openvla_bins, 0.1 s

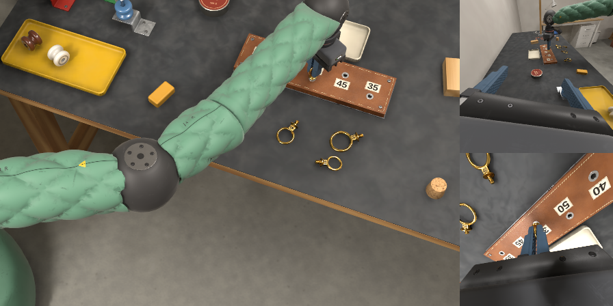R 184 -183 1492, 1 45 89, -63 -69 35, 4. L -286 -547 1480, 89 45 4, -44 89 -13, 110. Camera 1301, -1 -45 -89

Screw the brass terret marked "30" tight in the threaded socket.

128 128 128 128 147 165 1 128 128 128 128 128 128 255
